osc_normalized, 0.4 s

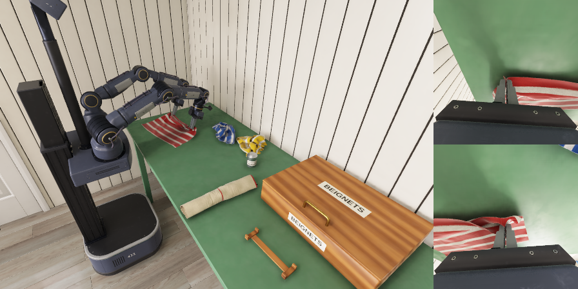R 576 -61 62, -38 0 -93, 1 -100 0, 2. L 576 242 36, -42 0 -91, 1 -100 0, 2. Base. Camera 19 -1288 794, 43 72 -55, 85 -52 -1

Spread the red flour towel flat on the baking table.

[0.015, -0.012, 0.013, -0.008, -0.017, 0.002, 0.45, 0.012, 0.012, 0.014, -0.008, -0.017, -0.001, 0.45, 0.000, 0.000, 0.000]
